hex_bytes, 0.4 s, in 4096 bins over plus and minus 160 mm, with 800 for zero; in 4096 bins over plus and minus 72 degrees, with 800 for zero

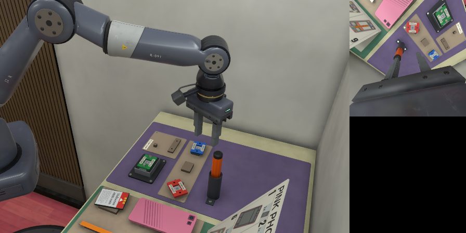R 88 518 653, 0 100 -1, -68 1 73, 46. Base. Camera 714, 1 57 82, 100 -1 0

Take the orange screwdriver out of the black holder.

79F65C8377F87FA5AC93D800800800
